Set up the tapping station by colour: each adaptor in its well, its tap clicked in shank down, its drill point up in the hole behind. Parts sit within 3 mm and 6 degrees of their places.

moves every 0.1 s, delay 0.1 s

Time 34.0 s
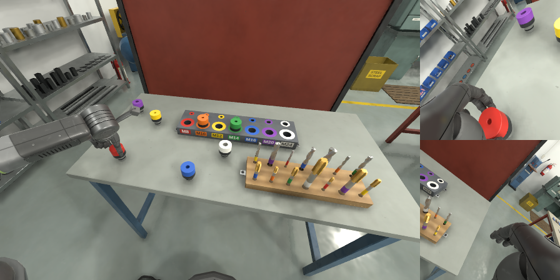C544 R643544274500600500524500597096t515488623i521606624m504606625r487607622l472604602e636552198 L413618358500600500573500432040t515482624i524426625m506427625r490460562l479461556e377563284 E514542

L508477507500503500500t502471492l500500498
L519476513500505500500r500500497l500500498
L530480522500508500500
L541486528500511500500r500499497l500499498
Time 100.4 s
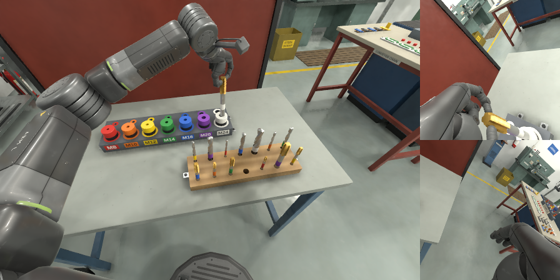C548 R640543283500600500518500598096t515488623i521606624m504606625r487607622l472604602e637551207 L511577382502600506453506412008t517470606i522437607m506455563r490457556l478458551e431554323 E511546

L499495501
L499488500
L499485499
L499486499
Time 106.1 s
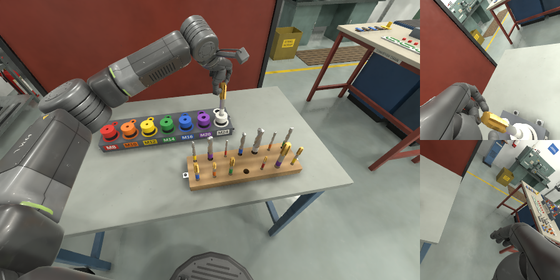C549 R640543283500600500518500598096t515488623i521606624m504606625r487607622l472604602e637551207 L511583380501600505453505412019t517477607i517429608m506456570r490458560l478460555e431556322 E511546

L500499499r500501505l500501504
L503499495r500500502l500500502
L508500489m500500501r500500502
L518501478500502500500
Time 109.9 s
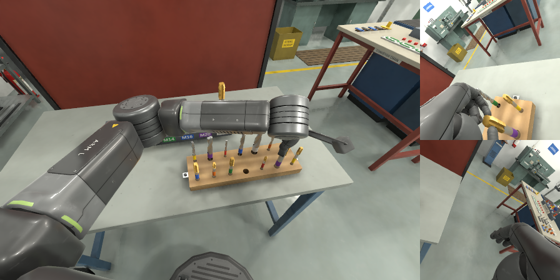C549 R640543283500600500518500598096t515488623i521606624m504606625r487607622l472604602e636551207 L556600329503600504441505419008t518471606i518440608m506456574r490460566l478461560e462565321 E511546

Lt501485493i503514492m500500497
L499495500m500500497r500500497l501500497
L499489500t501485493i501516491m500500497r500500497l501500497
L499477500m500500497
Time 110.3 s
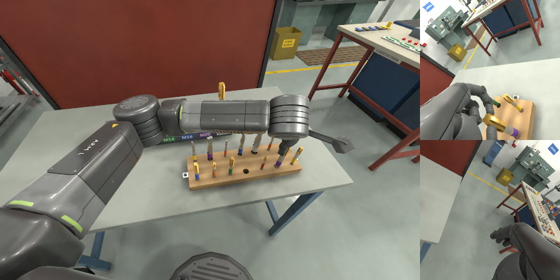C549 R640543283500600500518500598096t515488623i521606624m504606625r487607622l472604602e636551207 L556599329503600504441505419005t516468606i524440608m506456570r490460562l479461556e462564321 E511546

L499463499t504487494i497514492m500500497r500500497l500500498
L499451499t504486492i502515490m500500497r500499497l500500498e507472501
L499444499t502485492i503516490m500500497l500500498e509466500
L499441499m500500497r500499498l500499498e509464499
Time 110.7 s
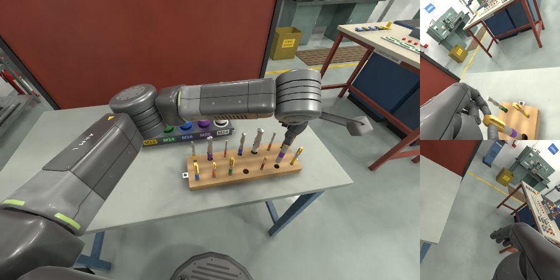C549 R640543283500600500518500598096t515488623i521606624m504606625r487607622l472604602e636551207 L556583330503600505441506419005t519468607i518440609m506456566r490460558l479461553e464555322 E511546

L499442499m500500497r500499498e508466498
L496444502
L491446506m500499498r500499499l500499499
L481457513499499500500
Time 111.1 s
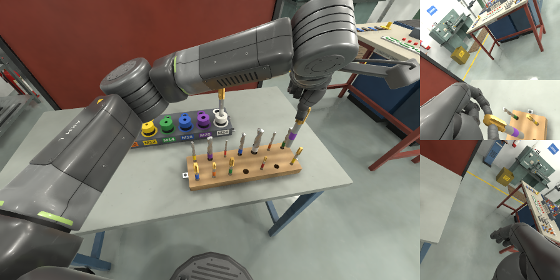C549 R640543283500600500518500598096t515488623i521606624m504606625r487607622l472604602e636551207 L555562330503600504441505419005t519468607i520440609m506456563r490459557l478459552e465543321 E511546

L469473522499498500500
L459492530500497500500r499498499l500499500
L453506535500497500500
L451514538500497500500e456514505
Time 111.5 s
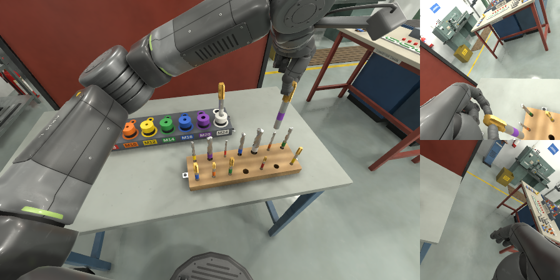C549 R640543283500600500518500598096t515488623i521606624m504606625r487607622l472604602e636551207 L542556340503600504444505418006t519468607i520440609m506455562r490457556l478458551e454543323 E511546

L449517538500497500500
L450516538500497500500
L450516537500497500500
L450515537500496500500
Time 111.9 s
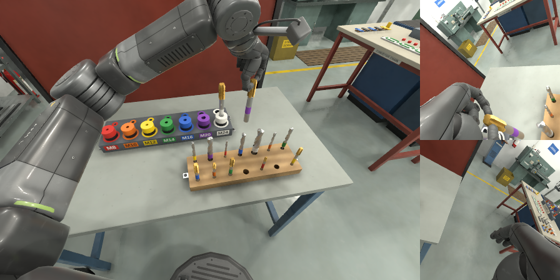C549 R640543283500600500518500598096t515488623i521606624m504606625r487607622l472604602e637551207 L524563355503600504447505415006t519468607i520440609m506455562r490457556l478458551e437549323 E511546

L450516537500496500500
L450516538500496500500
L450516537500497500500e466510491
L454516534501497500500e470507491
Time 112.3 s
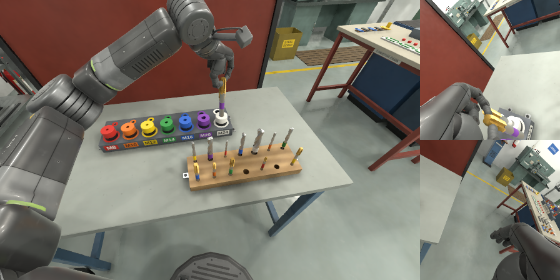C549 R640543283500600500518500598096t515488623i521606624m504606625r487607622l472604602e637551207 L505570370503600504451505413006t519468607i520440609m506455562r490457556l478458551e424555320 E511546

L461518528
L474517519501498500500
L486516510
L495512503
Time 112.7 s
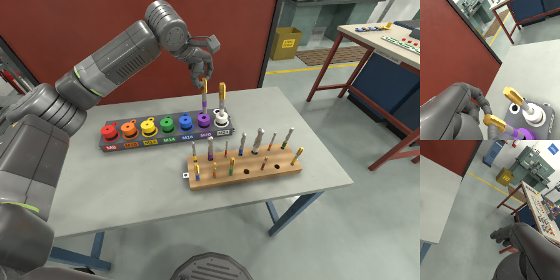C549 R640543283500600500518500598096t515488623i521606624m504606625r487607622l472604602e637551207 L494577378502600505453505412006t519468607i520440609m506455562r490457556l478458551e417558318 E511546

L499506500500500500500
hold
L498498499
hold
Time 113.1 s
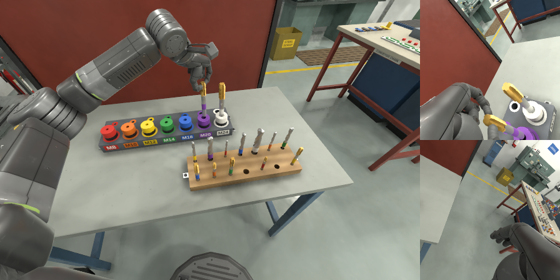C549 R640543283500600500518500598096t515488623i521606624m504606625r487607622l472604602e637551207 L494579378502600505453505412006t519468607i520440609m506455562r490457556l478458551e417559318 E511546

hold
L498500498
L497503498
L497505498
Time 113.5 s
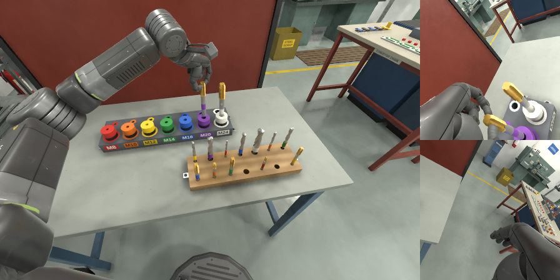C549 R640543283500600500518500598096t515488623i521606624m504606625r487607622l472604602e637551207 L494579378502600505453505412006t519468607i520440609m506455562r490457556l478458551e416559317 E511546

L498506499
L499507500
L499508500
L499509500
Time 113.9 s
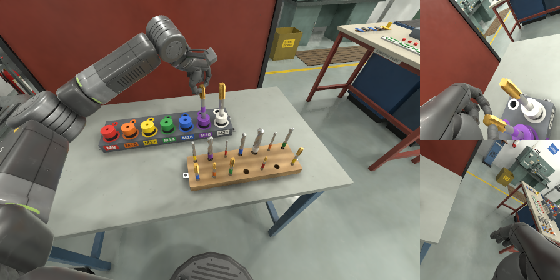C549 R640543283500600500518500598096t515488623i521606624m504606625r487607622l472604602e637551207 L493583378502600505453505412006t519468607i520440609m506455562r490457556l478458551e416561317 E511546

L499508499
L499505499
hold
hold
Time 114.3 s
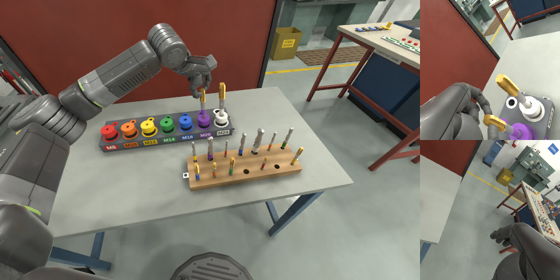C549 R640543283500600500518500598096t515488623i521606624m504606625r487607622l472604602e637551207 L493585378502600505453505412006t519468607i520440609m506455562r490457556l478458551e415562317 E511546

hold
L499502499t501478486i503523483m500500501r500500501
L498505499t502472481i505527478
L498510498t502472480i505527477
L498512498t503470479i507529476r500500499
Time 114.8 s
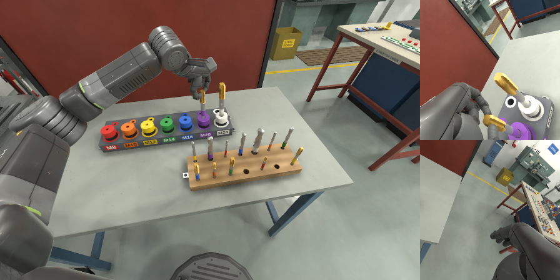C549 R640543283500600500518500598096t515488623i521606624m504606625r487607622l472604602e637551207 L493587378503600505453505412005t519468607i518439609m506455563r490457557l478458551e415563316 E511546

L498514498m500500499
L497516498
L497516499498500501500t502472481
L497514500i507531478
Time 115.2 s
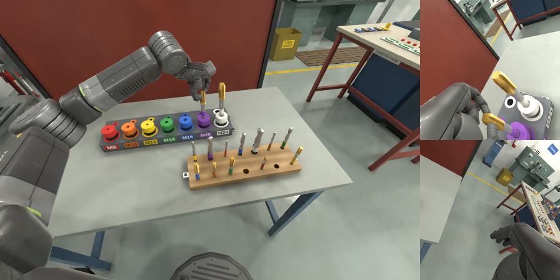C548 R640543283500600500518500598096t515488623i521606624m504606625r487607622l472604602e637551207 L493588378503600506453507412005t519466605i518437607m506455562r490457556l478458551e414565317 E511546

L498509500
L498503501
L498497501
L498492501
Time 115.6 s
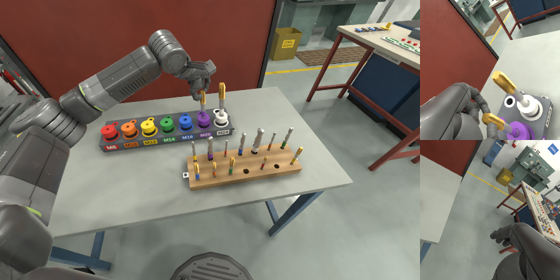C549 R640543283500600500518500598096t515488623i521606624m504606625r487607622l472604602e637551207 L493587378503600504453505412005t519466606i518437608m506455562r490457556l478458551e415564316 E511546

L498492500
Lt503473479
hold
hold
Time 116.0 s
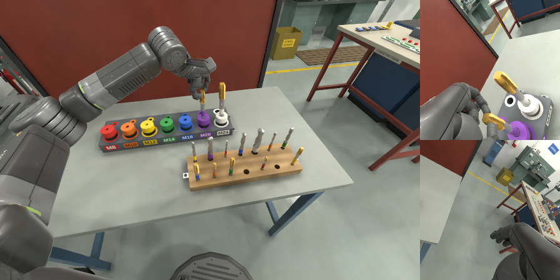C549 R640543283500600500518500598096t515488623i521606624m504606625r487607622l472604602e637551206 L493587377502600504453504412004t519465607i518437609m506455562r490457556l478458551e415563316 E511546

L499494499
hold
hold
hold
L499500498
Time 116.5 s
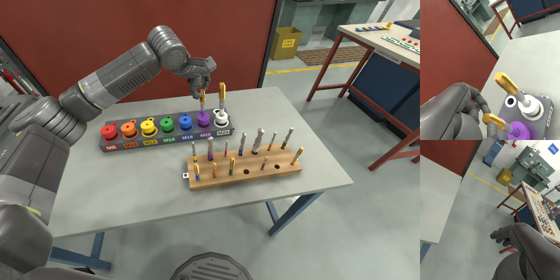C549 R640543283500600500518500598096t515488623i521606624m504606625r487607622l472604602e637551206 L493586377502600504453505412004t519465607i518437609m506455562r490457556l478458551e415563316 E511546

L500505497t502478484i506526483
Lt501492496i502510496
Lt500501500i500499500
Lt500501500i500498500
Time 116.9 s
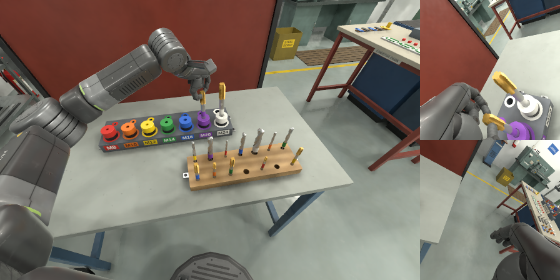C549 R640543283500600500518500598096t515488623i521606624m504606625r487607622l472604602e637551207 L493587377503600505453505412005t519466607i518437609m506455562r490457556l478458551e415564316 E511546

L499502499t500502500i500497500
Lt500502500i500498500
Lt500506500i499495499m500500502r500501501l500501501
Lt499507500i499495499m500501506r500501502l500500503
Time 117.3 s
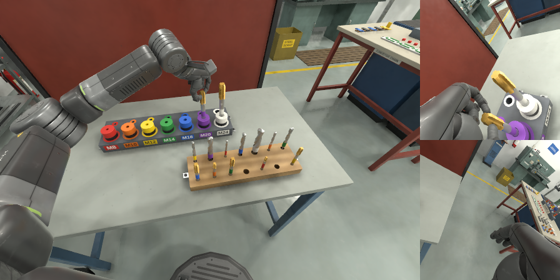C549 R640543283500600500518500598096t515488623i521606624m504606625r487607622l472604602e637551207 L493588377502600504453505412010t519469607i518433609m506455563r490457556l478458551e415564316 E511546

Li499497499m500501508r500502506l500501504
Lt498503499m500501507r500501504l501502506
Li500501500m500500506r500503504
Lr500502503l501500502
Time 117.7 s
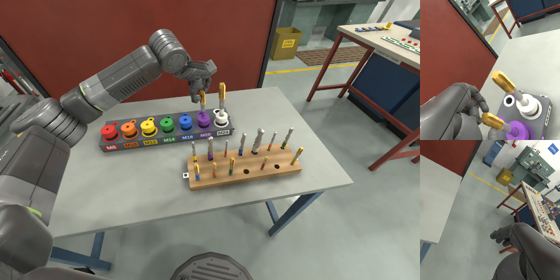C549 R640543283500600500518500598096t515488623i521606624m504606625r487607622l472604602e637551207 L493588377502600504453505412016t517475606i517430608m506457572r490460562l478460557e415564316 E511546

Lr500501503l500500502
L499494500m500500501
L499488499m500500501
L499481494500501500500r500499501l501501501
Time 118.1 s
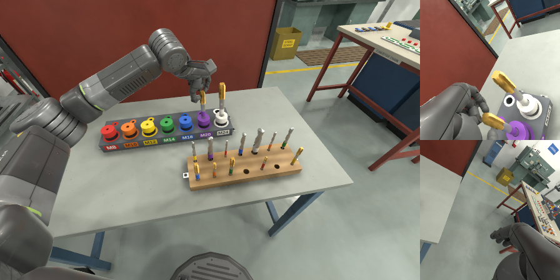C549 R640543283500600500518500598096t515488623i521606624m504606625r487607622l472604602e637551207 L493586377502600504453505412016t517475606i517431608m506457574r490461564l478460559e415563316 E511546

L498480487500503500500r500499501
L497488475500505500500r500499501e487494495
L497498464500508500500
L496508453500510500500
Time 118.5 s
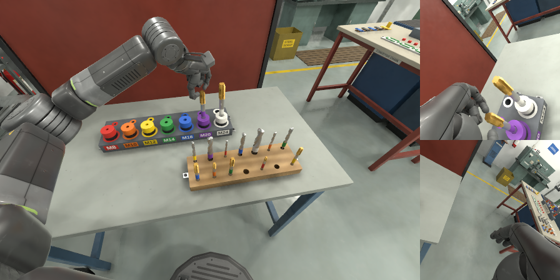C549 R640543283500600500518500598096t515488623i521606624m504606625r487607622l472604602e637551207 L493582369502600504448505415016t517475606i517431608m506457574r490460566l479461560e411561315 E511546

L496512446500512500500
L496514442500512500500
L496514441499513500500
L496515441499513500500
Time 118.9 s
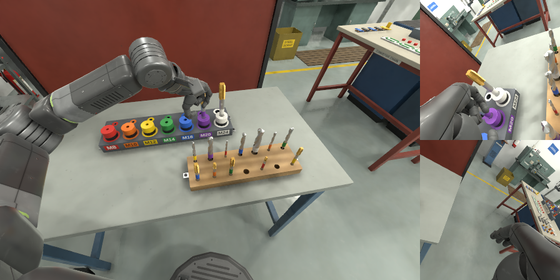C549 R640543283500600500518500598096t515488623i521606624m504606625r487607622l472604602e637551207 L492587348503600504435505424016t517475606i517431608m506457574r490460566l479461560e402565309 E511546

L496515443499513500500e479504484
L497514444499512500500
L497514448499511500500
L497515458499509499500
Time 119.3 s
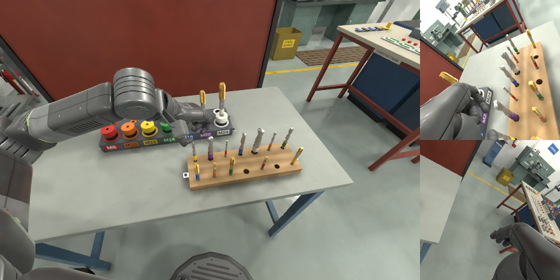C549 R640543283500600500518500598096t515488623i521606624m504606625r487607622l472604602e637551207 L491592326503600504424505435016t517475606i517431608m506457574r490460566l479461560e395567304 E511546

L498516469499507499500
L498516483499504500500
L499514493
L499509499500501500500
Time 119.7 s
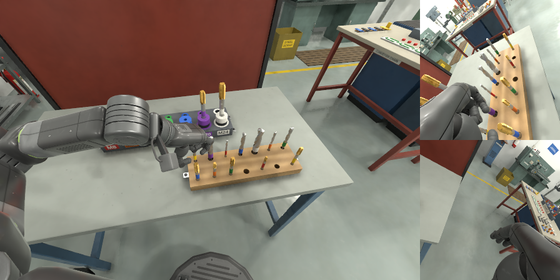C549 R640543283500600500518500598096t515488623i521606624m504606625r487607622l472604602e637551207 L491598318504600503420505440016t517475606i517431608m506457574r490460566l479461560e392570300 E511546

hold
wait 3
L499500501
L499501502
L499501503
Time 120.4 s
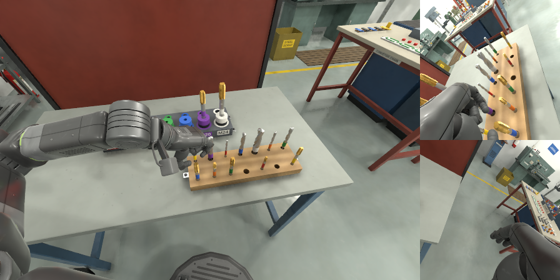C549 R640543283500600500518500598096t515488623i521606624m504606625r487607622l472604602e637551207 L491599318504600503420505441016t517475606i517431608m506457574r490460566l479461560e392570300 E511546

L499500502
hold
hold
L499503500
L499507500
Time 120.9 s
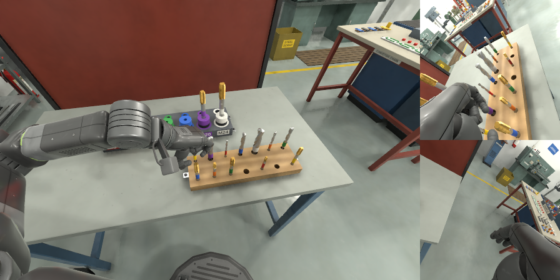C549 R640543283500600500518500598096t515488623i521606624m504606625r487607622l472604602e637551207 L491600318504600503420505441016t517475606i517431608m506457574r490460566l479461560e392571300 E511546

L499514499
L498518500t500498500i500503499
L498517500t501495501i501505500
L499512501t501496500i501505500
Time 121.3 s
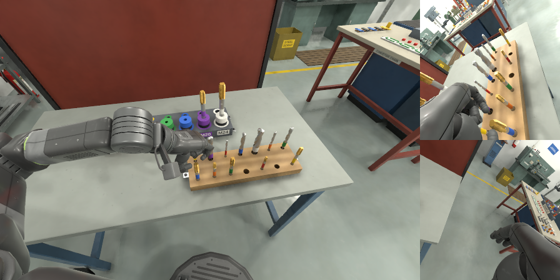C549 R640543283500600500518500598096t515488623i521606624m504606625r487607622l472604602e637551207 L491605318504600503420505441015t517474606i517432608m506457574r490460566l479461560e391573298 E511546

L499506500t500497500i500505500
Lt500498500i500505500
L499500500i501505500
Lt500498500i501505500
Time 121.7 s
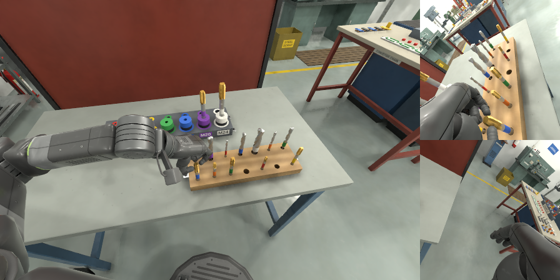C549 R640543283500600500518500598096t515488623i521606624m504606625r487607622l472604602e637551207 L491608318504600503420505441007t517470607i518439608m506457574r490460566l479461560e391574298 E511546

Lt500497500i501505500
Lt500498500i500501500
Lt501495497i501505496m500500499r500500499l500500499
Lt502490494i502510493m500500497r500500497l500500497
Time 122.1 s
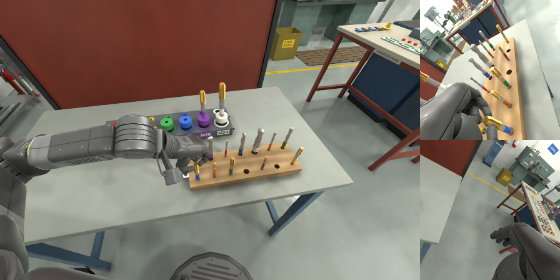C549 R640543283500600500518500598096t515488623i521606624m504606625r487607622l472604602e637551207 L491607318504600503420505441004t517468607i519442609m506457574r490460566l479461560e391574298 E511546

Lt502486492i503514491l501500497
L499496501m500500497r500500497
L499491501t501485492i503516491m500500497r500500497l501499497
L499481501m500500497
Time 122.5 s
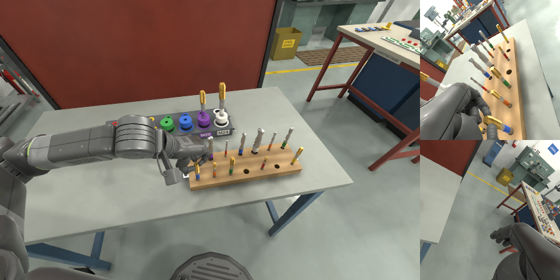C549 R640543283500600500518500598096t515488623i521606624m504606625r487607622l472604602e637551207 L491607318504600503420505441003t518467606i518442608m506456571r490460562l479461557e391574298 E511546

L499471500m500500497r500500497l500500498
L496465503500499500500m500500497r500499497l500500498
L489469508500498500500
L479478517500495500500m500500497r500499498l500499498e486482491
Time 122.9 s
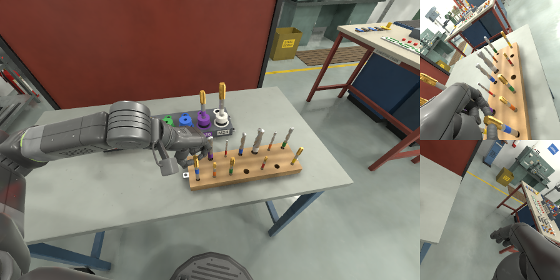C549 R640543283500600500518500598096t515488623i521606624m504606625r487607622l472604602e637551207 L490597318504600503420505440003t518467607i519442608m506456567r490459559l479460554e391569300 E511546

L469486526500493500500
L466488537500490500500
L471489546500489500500m500499498r499499499l500499499
L482488554500488500500
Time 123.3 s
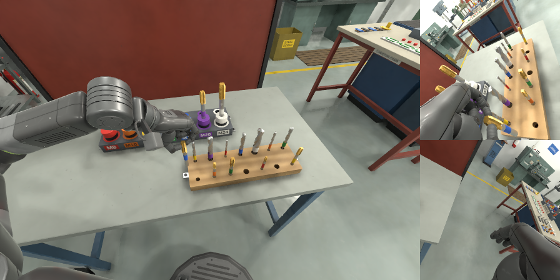C548 R640543283500600500518500598096t515488623i521606624m504606625r487607622l472604602e637551207 L479591329504600503426505432003t518467607i519442608m506456564r490459557l479460552e385564295 E511546

L492487558500487500500
L498487560500487500500r500499499l500499499
L500487560500487500500
L500488557500488500500
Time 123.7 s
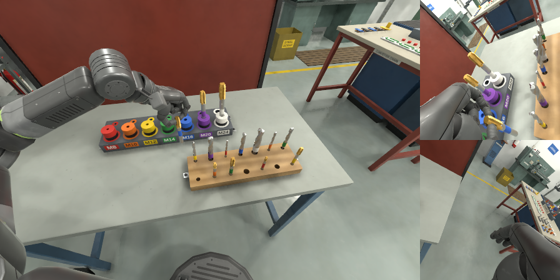C549 R640543283500600500518500598096t515488623i521606624m504606625r487607622l472604602e637551207 L476586351503600503439505421003t518467607i519442608m506455563r490458556l478458551e392564302 E511546

L500488554501488500500e525493522
L499492546501490500500
L499498535501492500500
L499505522501495500500
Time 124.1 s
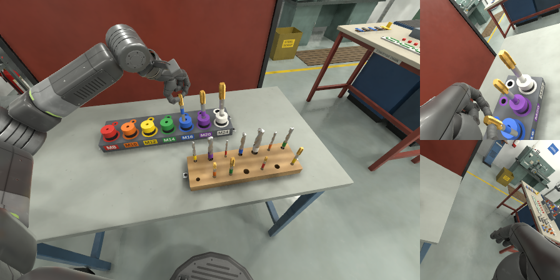C549 R640543283500600500518500598096t515488623i521606624m504606625r487607622l472604602e637551207 L476583371503600504451504413003t518467607i519442608m506455563r490457556l478458551e400562309 E511546

L499510511
L499510503
L499506500
hold
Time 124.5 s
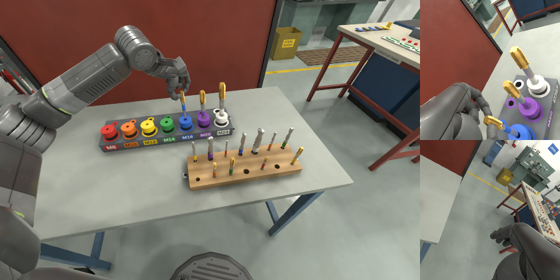C549 R640543283500600500518500598096t515488623i521606624m504606625r487607622l472604602e637551207 L476586375503600504453505412003t518467607i519442608m506455563r490457556l478458551e401563309 E511546

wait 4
L499498499
hold
hold
L499499499
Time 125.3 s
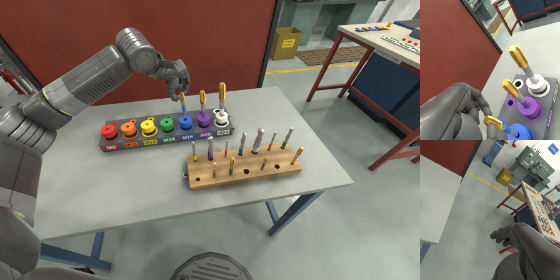C549 R640543283500600500518500598096t515488623i521606624m504606625r487607622l472604602e637551207 L476586375503600505453505412003t518467607i519442608m506455563r490457556l478458551e401563309 E511546

hold
hold
L498502500
L497504501
L497506501
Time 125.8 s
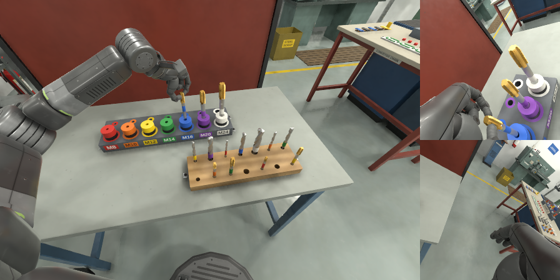C549 R640543283500600500518500598096t515488623i521606624m504606625r487607622l472604602e637551207 L476587375503600505453505412003t518467607i519442608m506455563r490457556l478458551e401564309 E511546

L498507501
L499509500
L499510500
L499510499
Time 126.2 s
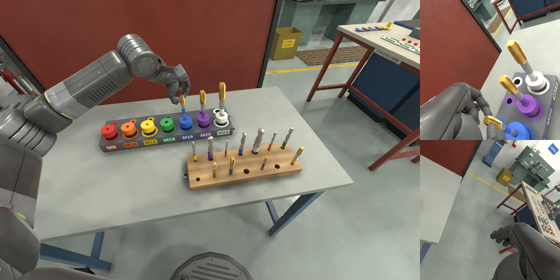C549 R640543283500600500518500598096t515488623i521606624m504606625r487607622l472604602e637551207 L476591375503600504453505412003t518467607i519442608m506455563r490457556l478458551e401565308 E511546

L499509500
L499507499
hold
hold
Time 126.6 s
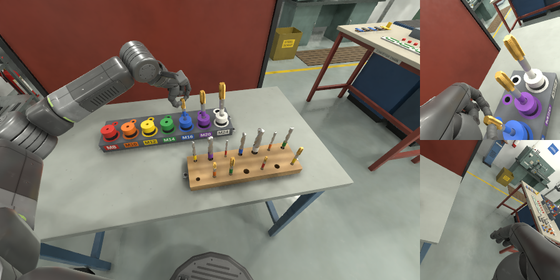C549 R640543283500600500518500598096t515488623i521606624m504606625r487607622l472604602e637551207 L476593375503600505453506412003t518467607i519442608m506455563r490457556l478458551e400566308 E511546

hold
L499504500t502478486i504522483
L498508500t504472480i506526477
L498513499i506527477
L497518498499500501500t504471479i507528476
L498520499
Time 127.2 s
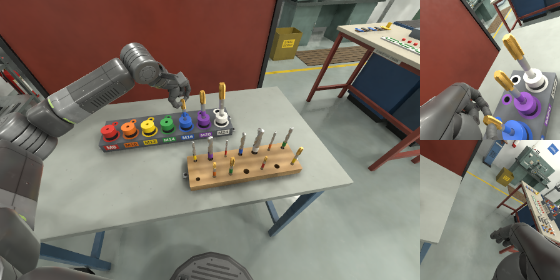C548 R640543283500600500518500598096t515488623i521606624m504606625r487607622l472604602e637551207 L476594375503600505453506412003t518466606i518442608m506455563r490457556l478458551e400568308 E511546

L498517499
L498517499i507529478
L498516500
L498510501
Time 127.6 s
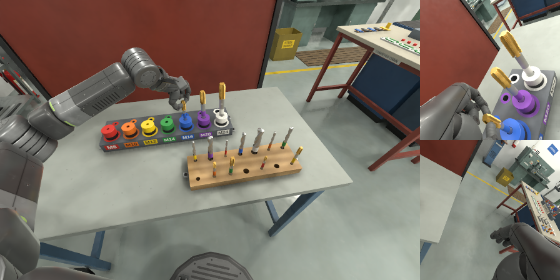C548 R640543283500600501518499598096t515488623i521606624m504606625r487607622l472604602e637551208 L476596375503600506453507412002t518465605i518439607m506455563r490457556l478458551e400568308 E511546

L498504501
L499498501
L499494501
L499493501
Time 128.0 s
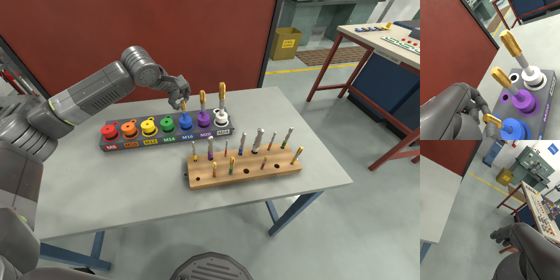C549 R640543283500600500518500598096t515488623i521606624m504606625r487607622l472604602e637551207 L476595375502600504453505412002t519464606i518439608m506455563r490457556l478458551e400567308 E511546

hold
hold
hold
L499498498
L499501497t502479485i505525484
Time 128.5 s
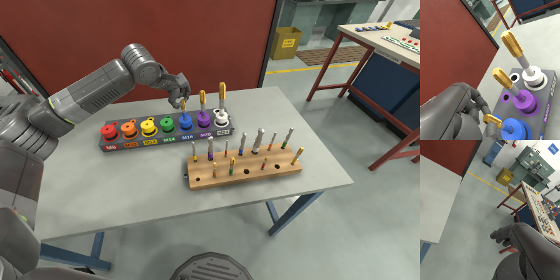C549 R640543283500600500518500598096t515488623i521606624m504606625r487607622l472604602e637551206 L476594375502600504453504412002t519464607i518440609m506455563r490457556l478458551e401567307 E511546

L499502497t501492496i502510496
Lt500501500i500499500
hold
Lt500501500i499497500
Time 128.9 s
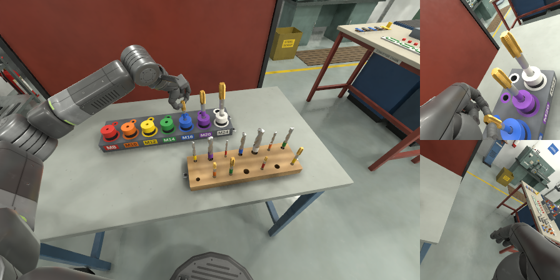C549 R640543283500600500518500598096t515488623i521606624m504606625r487607622l472604602e637551207 L476595374502600505453505412003t519466607i518439609m506455563r490457556l478458551e400567307 E511546

Lt500502500i499497500
Lt500507501i499494500m500500502r500501502l500501501
Lt499508501i499494499m500501506r500503503l500500503
Lt499505500i500497499r500502506l500501504
